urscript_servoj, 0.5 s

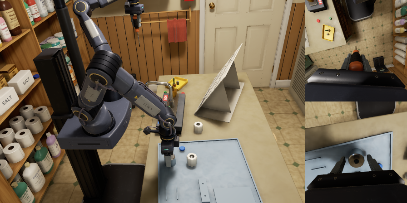R joints 19 32 6 113 -39 37 21, 408 -297 43, 0 0 -100, 6 100 0, 68. L joints -23 -28 -38 89 -37 105 45, 189 490 381, 0 -1 -100, -94 34 -1, 29. Torso joints 574. Base. Camera 489 -1052 867, -14 81 -57, 99 10 -10
servoj([0.3331, 0.5539, 0.1013, 1.9671, -0.6830, 0.6516, 0.3637]) # right
rq_move(98) # right
servoj([-0.3959, -0.4853, -0.6630, 1.5527, -0.6497, 1.8292, 0.7849]) # left
rq_move(188) # left
set_torso([0.574])
set_base([0.000, 0.000, 0.0000])

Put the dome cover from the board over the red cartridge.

servoj([0.3354, 0.5671, 0.0946, 1.9713, -0.6927, 0.6261, 0.3700]) # right
rq_move(191) # right
rq_move(255) # left
set_base([0.000, 0.000, 0.0001])
